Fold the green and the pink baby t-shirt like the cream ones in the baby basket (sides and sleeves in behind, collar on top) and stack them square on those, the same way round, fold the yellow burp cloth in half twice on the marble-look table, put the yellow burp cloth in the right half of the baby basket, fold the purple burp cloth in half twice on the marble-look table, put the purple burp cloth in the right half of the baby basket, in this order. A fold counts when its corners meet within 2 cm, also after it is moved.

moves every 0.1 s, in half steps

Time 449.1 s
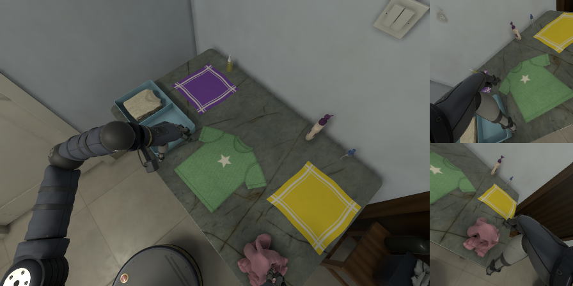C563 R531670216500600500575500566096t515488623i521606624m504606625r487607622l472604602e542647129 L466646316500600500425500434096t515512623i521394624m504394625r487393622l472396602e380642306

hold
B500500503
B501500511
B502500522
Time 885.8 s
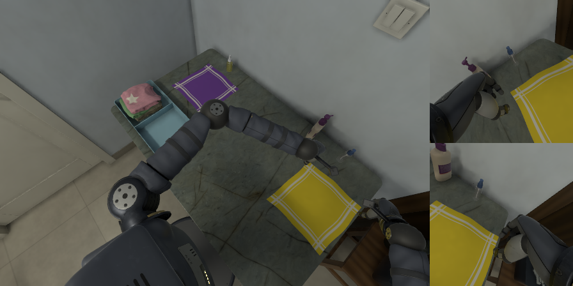C563 R638691274493599508576500565015t515526625i515567625m507543575r490540566l478539559e591629181 L599691323507599491423500436014t515474625i515433625m506457575r490460566l478461560e499625335

R539534519 L535536514
R536540520 L532538514500498500500
R534544518500500500500 L530544515
R534546518 L530546515
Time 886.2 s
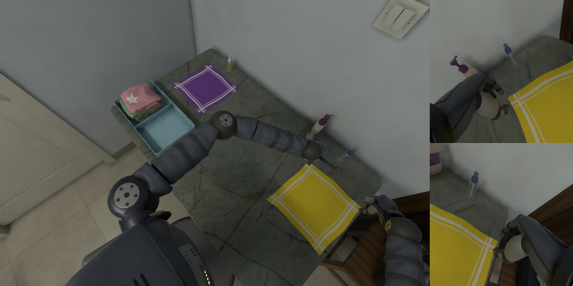C563 R646700278493599508576500565015t515526625i515567625m507543575r490540566l478539559e590636190 L606700327506599492424499435014t515474625i515433625m506457575r490460566l478461560e505632330

R528544516 L527544512
R522540514 L521538510e521524476
R517528511 L515530507e514518480
R510520506 L509520508e509514486
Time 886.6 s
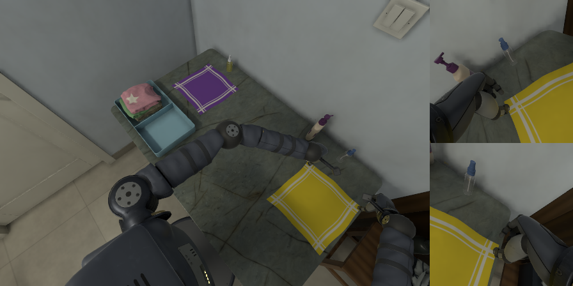C563 R651708281493599508576500565015t515526625i515567625m507543575r490540566l478539559e587643200 L610708329506599492424499435014t515474625i515433625m506457575r490460566l478461560e510638324

R506510502 L505510504
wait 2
R500498500
hold
R500502500 L500502500
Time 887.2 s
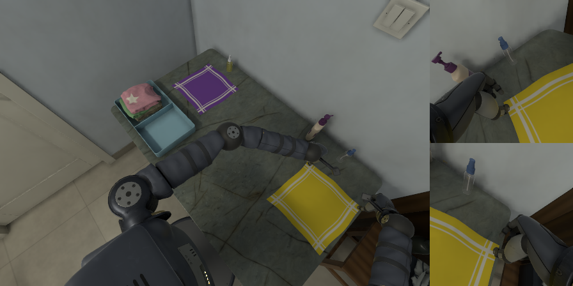C563 R651709282493599508576500565015t515526625i515567625m507543575r490540566l478539559e586644202 L611709329507599492424500435014t515474625i515433625m506457575r490460566l478461560e511639323

R500504500 L500504500
R500508500 L501508498
R499510502 L501510498
R499512502 L501512498
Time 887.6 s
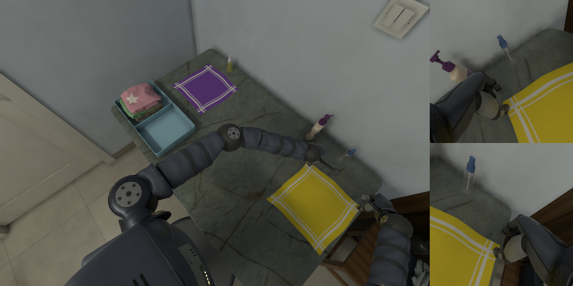C563 R651710282493599508576500565015t515526625i515567625m507543575r490540566l478539559e586645202 L611711329506599492424500435014t515474625i515433625m506457575r490460566l478461560e511640323

R500514500 L503512500
R500514500 L503512500501502498500
R500512500 L503512500
R499506502 L500510500
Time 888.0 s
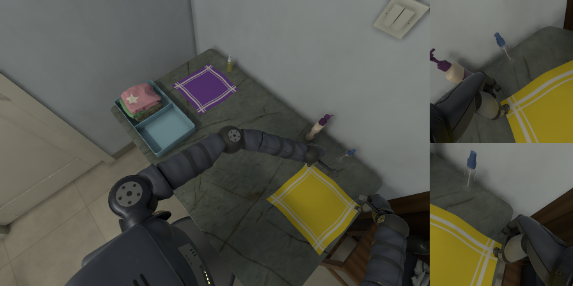C563 R652713282493599508576500565015t515526625i515567625m507543575r490540566l478539559e585647204 L611713329507599492423500436014t515474625i515433625m506457575r490460566l478461560e511642322

R500504500
R500502500 L500500500
L500500500
hold
hold
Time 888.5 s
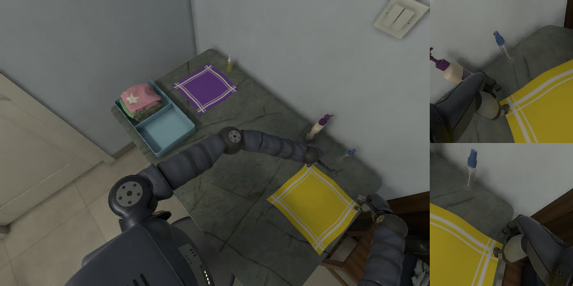C563 R651714282493599508576500565015t515526625i515567625m507543575r490540566l478539559e585647204 L611714329507599492423500436014t515474625i515433625m506457575r490460566l478461560e512642321

hold
hold
R501498498
L501498498
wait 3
R500502500 L498502499
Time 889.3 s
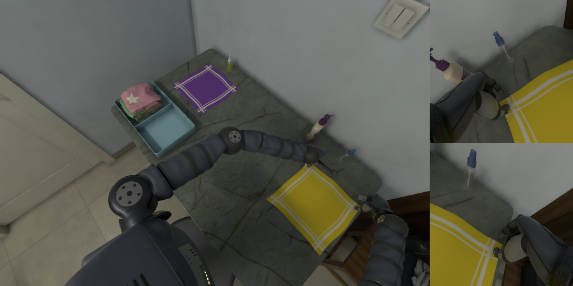C563 R652714282493599508576500565015t515526625i515567625m507543575r490540566l478539559e585647204 L612714329507599492423500436014t515474625i515433625m506457575r490460566l478461560e512642321

R500504500 L498506499
R497506500 L500508500
R497506500 L500508500
R500506500 L500508500t501500500
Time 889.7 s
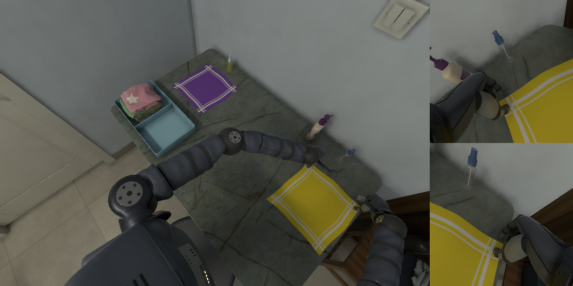C563 R651715282493599508576500565014t515526625i515567625m507543575r490540566l478539559e585648204 L612715328507599492423501436014t514474625i515433625m506457575r490460566l478461560e512643321

R500508500 L500510500
Lt501501500
hold
R502508501t501499500 L501512498
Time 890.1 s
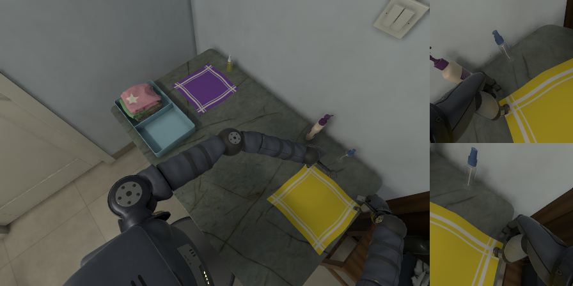C563 R651715282493599508576500565014t515526624i515567625m507543575r490540566l478539559e584648205 L612715329507599492423501436014t515474624i515433625m506457575r490460566l478461560e512643321

Lt501501500
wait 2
R500508500t500505500i500496500 Lt501496500i500505500
R498508499 L498510499
R497508497i500496500 L497510497i500505500
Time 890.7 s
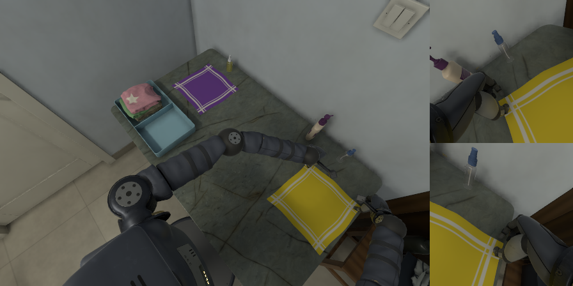C563 R651715281493599508576500565010t515529624i515565625m507543575r490540566l478539559e584648204 L611715328507599492423500436010t515472624i515436626m506457574r490460566l478461560e512643321

R497508497t500504500i500495500 L497510497t500496500i500505500
R498508499t500504500 L497510497i500505500
R498508499t500504500i500495500 L497510497t500497501i500506500
R497508497t500504500i500495500 L498510499t501497501i501506500
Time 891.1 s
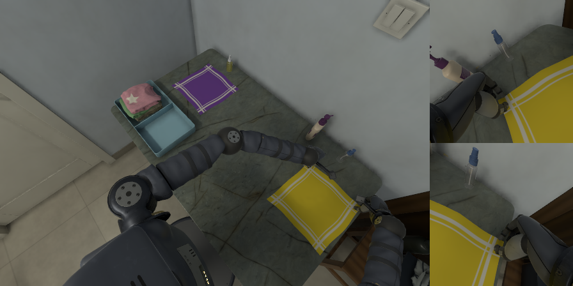C563 R650715281493599508576500565004t515533624i516560625m507543575r490540566l478539559e585648202 L611715327507599492423501436003t514467624i516442626m506457574r490460566l478461560e511643322

R497508497t500504500i500495500 L498508499t501497501i501506500
R498508499t501504500i501495500 L497510497t501495500i501506499
R498508499t501504500i501494500 L497510497t501494500i501506499
R497510497t500504500i501494499 L496510499t501494500i501506499
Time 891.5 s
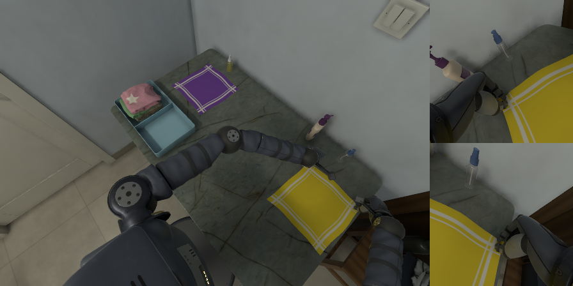C563 R650715280494599508576500564000t515537624i516555626m507543575r490540566l478539559e586647201 L610715327507599492423501436000t514462625i517449625m506457574r490460566l478461560e511643322

R497510497t500505500i501493498 L496508499t501495500
R497510497t500505500i501493498 L497510500t500493500
Rt500506500i500499500 L500510500
Rt501506499 Lt500493499
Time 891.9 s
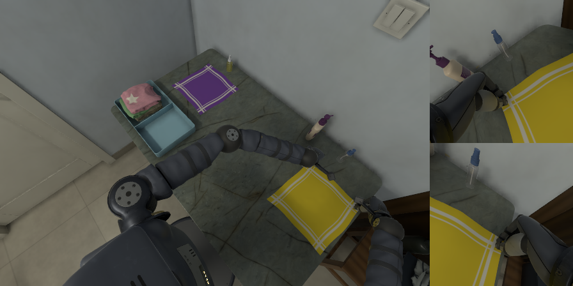C563 R649715280494599508576499564000t514541625i517552626m507543575r490540566l478539559e586647199 L609715326508599492423501436000t514459626i517449626m506457574r490460566l478461560e510642323

Rt501506500 Lt501491496i501510496m500500499r500500499l501500499
Rt501505498i501493498 Lt502483494i503516493m500500497r500500497l501500497
Rt501512495i502486495m500500497r500500498l501500498 Lt503477492i504521491
Rt502520492i504478491r500500497 Lm500500497r500500497l501500497
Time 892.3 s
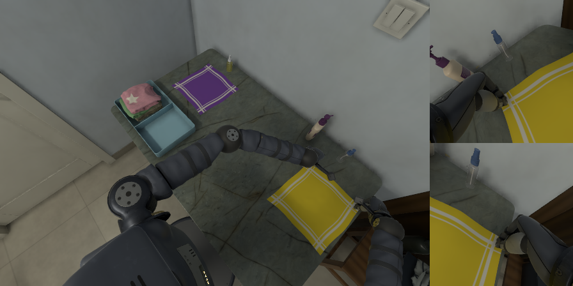C563 R649715280494599508576500565000t514542625i516552626m507543574r490540566l478539559e586647199 L610715326508599492423501436000t514460626i517451625m506457572r490460564l479461558e510642323

Rt502521492i504479491m500500497l501500497 Lm500500497r500500497l501500497
Rm500500497r500500497 Lt504476491m500500497r500500497
Rm500500497r500500497l501500498 Lm500500497r500500497l500500498
Rm500500497l500500498 Lm500500497r500500497l500500498
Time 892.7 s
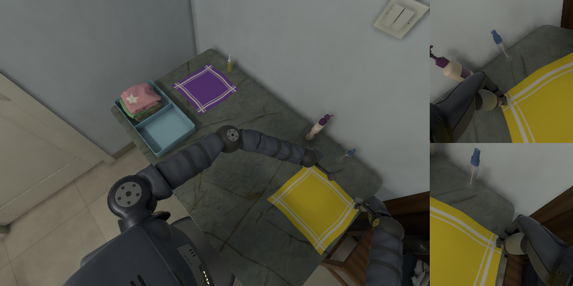C563 R649715280494599508576499565000t513543625i517552626m507543570r490540562l479539556e586647199 L610715326508599492423501436000t513459626i517451625m506457568r490460560l479461555e510642323

Rm500500497r500500497l500500498 Lm500500497l500500498
Rm500500497l500500498 Lm500500497r500499498l500499498
Rm500500497r500501497l500501498 Lm500500497
Rm500500497l500501498 Lm500499498r499499498l500499499
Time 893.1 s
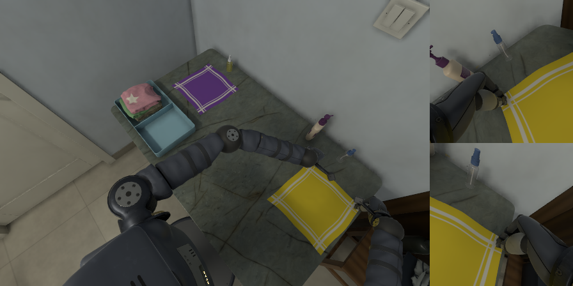C563 R649715280494599508576499565000t513543625i517552626m507543566r490540559l479540553e586647199 L609715326508599492423501436000t513459626i517450625m506456565r491459558l479460552e510642323

Rr500501498 Lm500499498r499499499l500499499
Rm500501498r500501498l500501499 Lm500499499
Rl500501499 Lr500498499l500499499
Rm500501499r499501499
Rr499502499
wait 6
R501504498 L499506502
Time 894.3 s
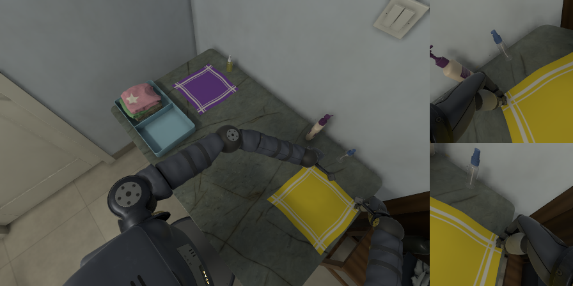C563 R649715280494599508576499565000t513543625i517552626m507545563r490543556l478542551e586647199 L609715326508599492423501436000t513459626i517450625m506455563r490457556l478458551e510642323

R500500497 L499500502
R500492497 L497492500t504477492
R498484496 L496484499
R495478496 L495480496
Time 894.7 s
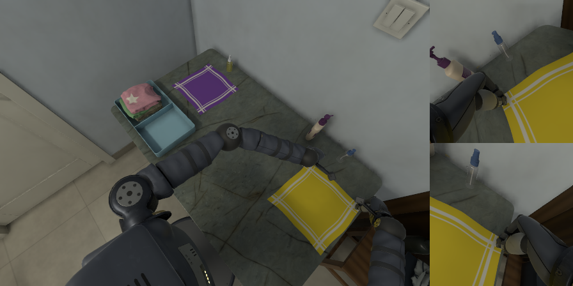C563 R649713280493599508576500565000t513543625i517551626m507545563r490543556l478542551e587646197 L609713326507599492423500436000t513458626i517451625m506455563r490457556l478458551e510641324

R494480495 L493480496
hold
Rt503508497i502491497m500500501r500499501 L500496500t502499499i500498501m500500502r500500502l501501502
R500500500m500500503r500499503l501499502 Lm500501506r500502505l501502504
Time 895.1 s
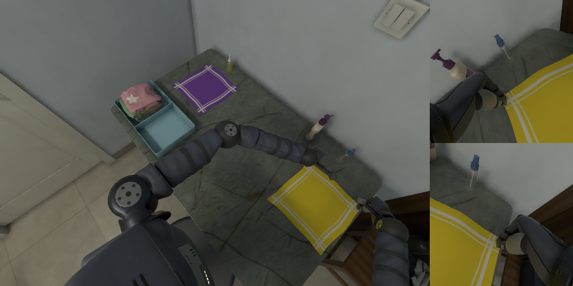C563 R648711279493599508576500565000t513543625i517552626m507545563r490543556l478542551e588644195 L608710326507599492423501436000t513459626i517449625m506455563r490457556l478459551e509639326

Rm500499504r500499503l501499503 Lt502500498m500501507r500502506l501502506
Ri501491497m500500501r500500501l501500501 Lt501496498i501503499m500501506r500501505
Rt501504499i500497499m500500501 Lt501494498i501505498
Rt501504498m500500502r500499502l500499501 Li501505498m500499500r499500500l500499500
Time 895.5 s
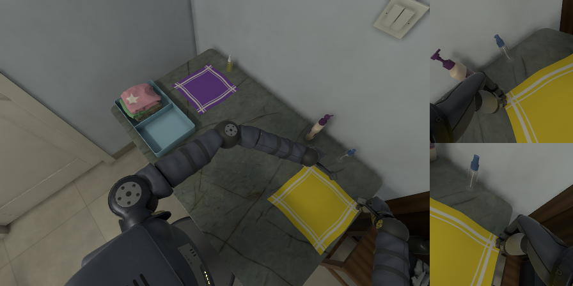C563 R648711279493599508576500565000t514542625i517552626m507544566r490542558l479541553e588644195 L608710326507599492423501436000t514459625i517448626m506457571r490459563l479461557e509639325

Rt501503498m500499504r500499503l500499503 Lm500500498r500500499l500499499
Ri500498499r500499504l500499503 Lm500500498r500500498l500500498
Rt501505498i500497499m500500503l501500502
Rt501504499i500499500 Lt501495498m500500499
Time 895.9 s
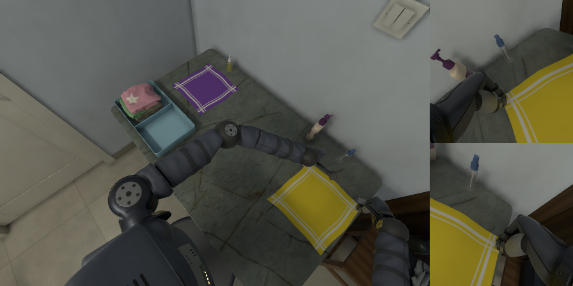C563 R648711279493599508576500565000t514539625i517550625m507543570r490541562l478540556e588644195 L608710326507599492423500436000t514459625i517448625m506456569r490459561l478460555e509639325

Rt501504499i500501500m500500502r500500502l501500502
Rt501506498i501498499
Rm499500500r500499500l500500501 Lt501496498i501503499
Rt501498500i500503501m500500501r500499500 L498500499t501503500i500496501m500500501r500500501l501500501
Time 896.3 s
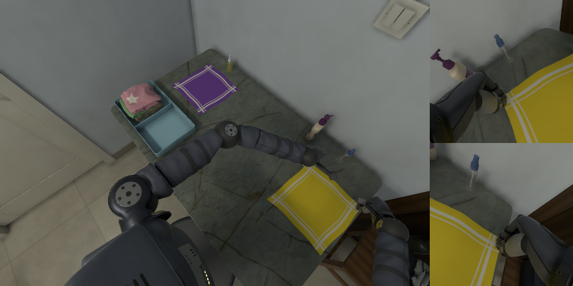C563 R648711279493599508576500565000t514541624i518552626m506543572r490541564l479540558e588644195 L608710326507599492423500436000t514459624i518448625m506456568r490459561l478460555e509639325

Rt500486500i498514501m500500502r500499501l500499501 Lt501515500i499485501m500500504r500500502l500500502
Rt501480500i498520500m500500503r500500502l500500502 Lt500521500i498479500m500500506
Ri498517499r500500502 Lt500517500r500500502l500500502
Rt500490500l500500501 Lr500500502
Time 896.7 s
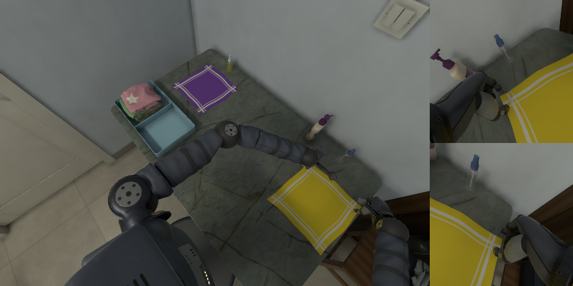C563 R648711279493599508576500565018t515524624i516570626m506543574r490540565l478539559e588644195 L608710325507599492423500436019t514477624i516429626m506456574r490459563l478460557e509639326

Rr500500501 Li499498500r500500502l500500502
Rt500499500 Lr500500502
R497498500 Ll501500501
L498500499t501499500
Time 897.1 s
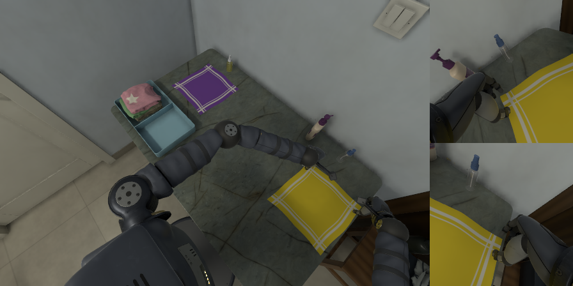C563 R648711279493599508576500565023t515521624i515573626m506543574r490540566l478539560e588644195 L608710325507599492423500436023t514480624i515427626m506456574r490459565l478461559e509639326

R498498499 Li500501499
R497500497t500501500 L497500497
R497498497 L498500496
R497498497 L497500497
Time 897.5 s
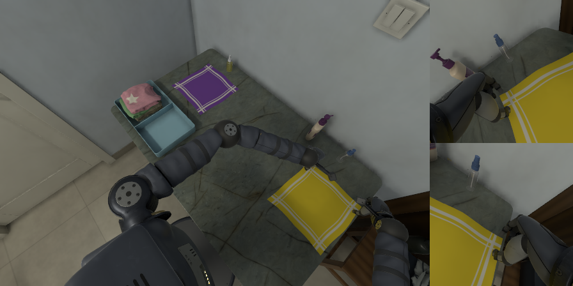C563 R647710279493599508576500565022t515521624i515573626m506543574r490540566l478539560e588643194 L608711325507599492423500436022t515479624i516428625m506456574r490459566l479461559e509639326

R497498497 L497500497499498502500
R496500499
R496500499 L498498496500500500500
L497500497
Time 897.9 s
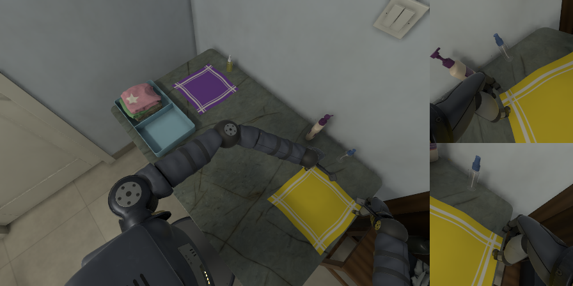C563 R647710278493599508576500565022t515521624i515573626m506543574r490540566l478539560e588643193 L607710324507599492424500435022t515479624i516428625m506456574r490459566l479461559e508639326

R498498499
hold
hold
hold
R500502500
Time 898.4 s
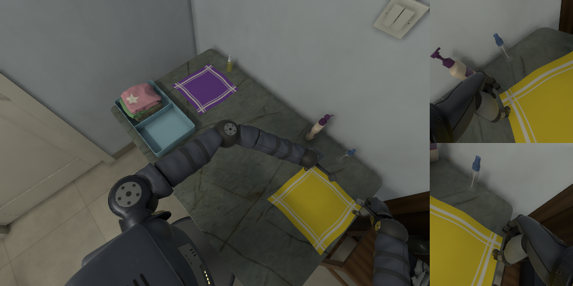C563 R647710278493599508576500565022t515521624i515573626m506543574r490540566l478539560e588643193 L607711324507599492424500435022t515479624i516428625m506456574r490459566l479461559e508639326

R500504500 L500502500
R498506499 L500506500
R498508499 L500508500
R500510497 L499510502
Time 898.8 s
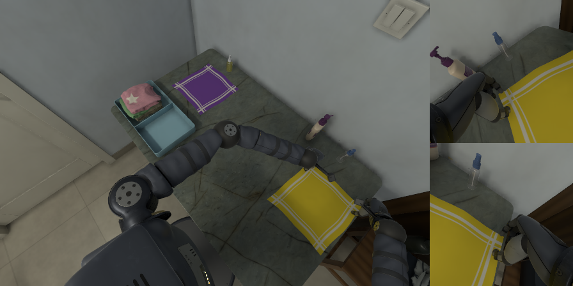C563 R646712278493599508576500565022t515521624i515573626m506543574r490540566l478539560e588644193 L607712324507599492424500435022t515479624i516428625m506456574r490459566l479461559e508640326

R501512498 L499510502
R500510500 L500508503
R498508499 L502508501
R498506499 L500506500
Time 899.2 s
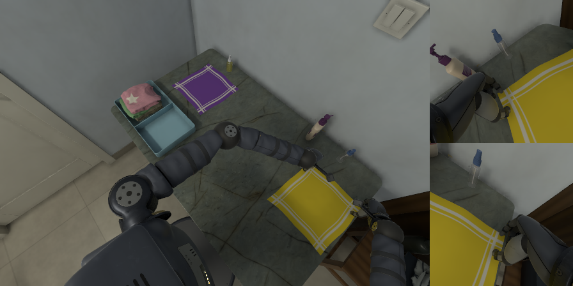C563 R646714277493599508576500565022t515521624i515573626m506543574r490540566l478539560e588645193 L607714325507599492424500435022t515479624i516428625m506456574r490459566l479461559e509641325

R498506499 L498504499
hold
R500500500
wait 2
L500500500
R500502500 L500502500
